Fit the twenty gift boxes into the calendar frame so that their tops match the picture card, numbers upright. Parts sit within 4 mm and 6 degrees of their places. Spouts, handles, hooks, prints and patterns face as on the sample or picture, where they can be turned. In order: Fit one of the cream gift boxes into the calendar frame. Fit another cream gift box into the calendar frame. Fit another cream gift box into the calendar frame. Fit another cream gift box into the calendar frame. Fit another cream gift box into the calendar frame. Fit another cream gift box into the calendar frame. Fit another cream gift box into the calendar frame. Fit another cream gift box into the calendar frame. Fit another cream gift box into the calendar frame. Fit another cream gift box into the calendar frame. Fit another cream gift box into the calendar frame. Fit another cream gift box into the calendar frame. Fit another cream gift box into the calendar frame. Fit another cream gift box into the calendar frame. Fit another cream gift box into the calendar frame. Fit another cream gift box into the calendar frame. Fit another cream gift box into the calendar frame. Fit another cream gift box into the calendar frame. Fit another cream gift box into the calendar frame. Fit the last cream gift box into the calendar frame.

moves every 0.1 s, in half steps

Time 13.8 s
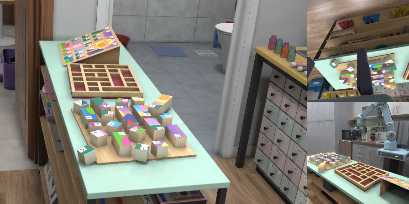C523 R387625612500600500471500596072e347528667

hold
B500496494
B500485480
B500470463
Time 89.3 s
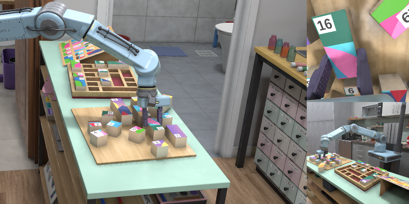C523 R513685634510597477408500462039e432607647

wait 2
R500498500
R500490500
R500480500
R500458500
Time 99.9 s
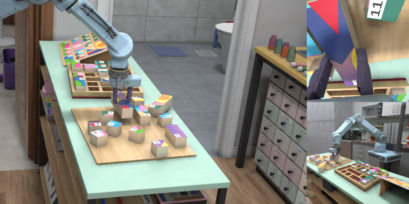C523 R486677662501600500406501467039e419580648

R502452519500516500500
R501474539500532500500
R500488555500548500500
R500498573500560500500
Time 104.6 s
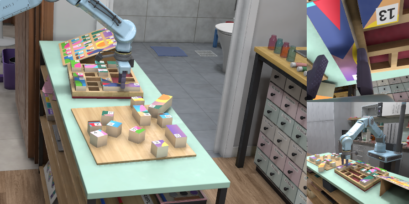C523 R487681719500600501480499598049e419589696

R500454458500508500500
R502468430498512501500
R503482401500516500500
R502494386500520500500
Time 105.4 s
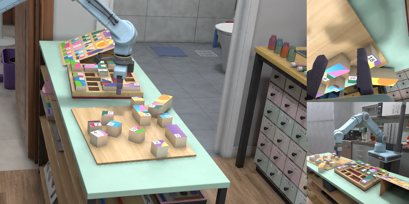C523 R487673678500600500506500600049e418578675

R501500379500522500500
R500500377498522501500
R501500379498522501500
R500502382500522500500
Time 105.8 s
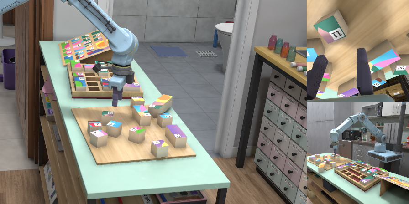C523 R488673651500600500522500597049e420579661

R501506397500518500500
R501512415500514500500
R501520448500510500500
R501524475
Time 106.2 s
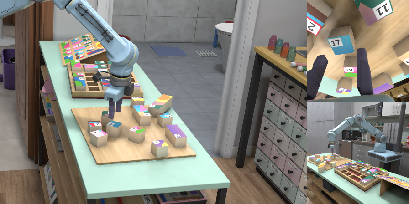C523 R488676633500600500533500594049e421582652

R500522491
R499514498
R501506502
hold
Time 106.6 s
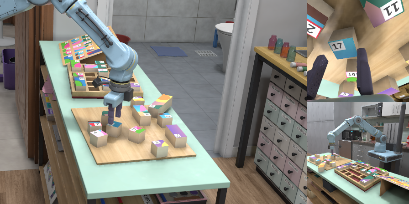C523 R488679632500600500534500594049e422584651

hold
hold
R499504498
R499512498499502498500
R499520498
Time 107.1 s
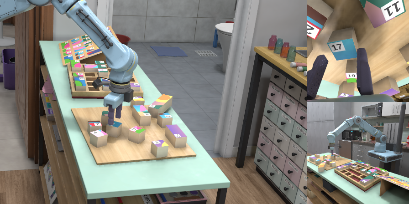C523 R488680632501600500534500594049e423585651

R500522500
R501522497
R500518496500500500492
R500510496
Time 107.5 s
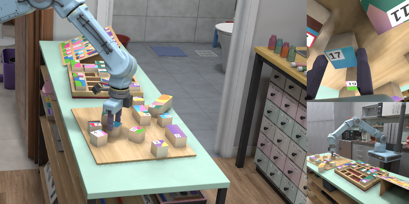C523 R489685631501600500534500594048e424587650

R498506496500500500486
hold
hold
hold
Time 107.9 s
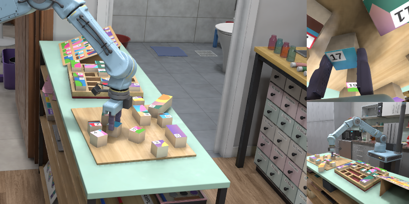C523 R488685631501600500534500594039e424587650

R500502500498500501494
hold
R500498500
R500492500
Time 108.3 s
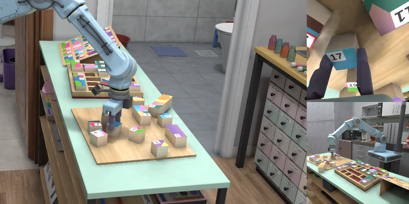C523 R488685631501600499534501594038e424587650

R500480500
R500458500
R499440503500498500500
R496442511500492500500
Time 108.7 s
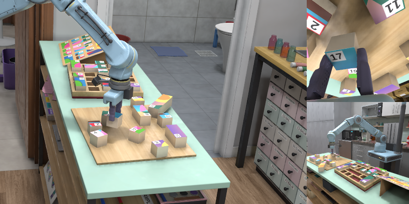C523 R488675631501600499533501594038e421583651

R495452522500482500500
R487474546500464500500
R480490570501448502500
R477498589501434502500
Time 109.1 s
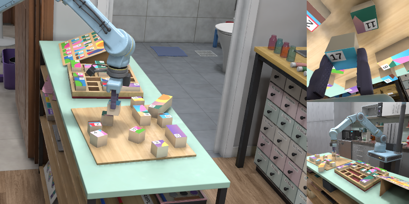C523 R485671643500600499502501600038e417576654

R473500600500424500500
R472500603500422500500
R472500603500422500500
R472500603501422502500
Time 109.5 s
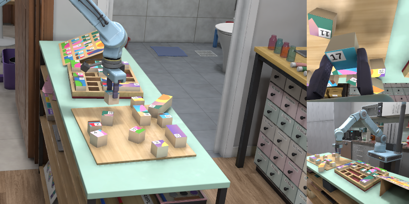C523 R479671665501600500446501584038e414571661

R471498605503422501500
R470498603502422499500
R471500601500422500500
R471500601500422500500
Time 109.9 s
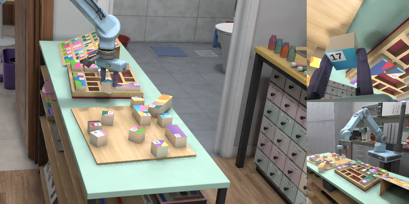C523 R472671688500600500408500539038e412568667

R473500604500420500500
R470498603500422500500
R471500601500424500500
R473500600500422500500
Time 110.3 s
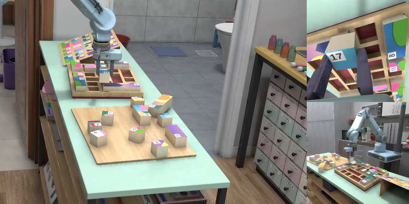C523 R466671710500600500402500481038e411569674

R472500603500422500500
R472500603501422502500
R474500602502422499500
R472500603502422499500
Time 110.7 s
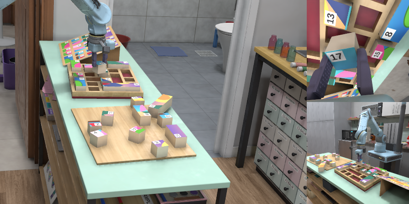C523 R459671733501600500430501428038e412573682

R471500605500420500500
R474500602500422500500
R475500599500424500500
R474500597500426500500
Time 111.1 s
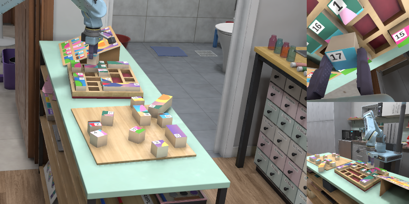C523 R453671755500600500482500402038e414579694

R476502592502430499500
R480510570502446499500
R486520549500460500500
R493530526501480502500
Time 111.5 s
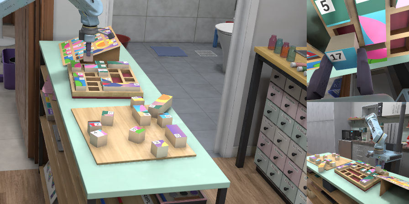C523 R449674769500600500519500402038e414586703

R498534510
R501528502500498500500
R500516500
hold
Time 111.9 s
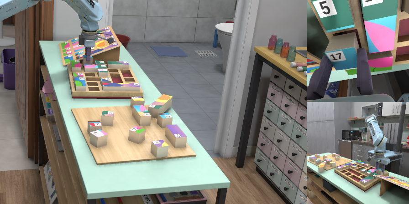C523 R449679770500600500521500402038e415590705

R499502498
hold
R500500500
hold
R502500499
R503500496
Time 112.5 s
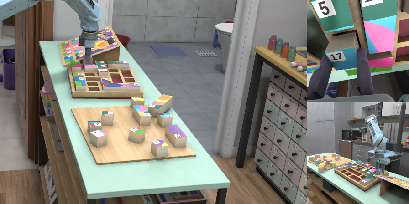C523 R449679769500600500521500402038e415590705

R501502497
R500502500
R500504500
R500506500
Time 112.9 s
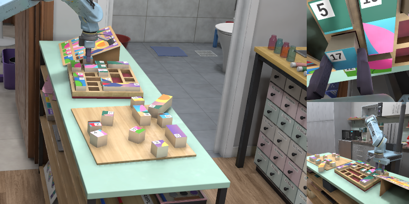C523 R449680769500600500521500402038e416590705

R500508500
R500510500
R500510500
R500510500
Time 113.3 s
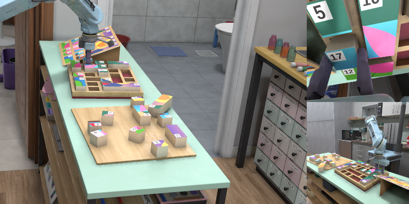C523 R449682769500600500521500402038e416592705

R500512500
R500512500
R500510500
R500508500500500500510
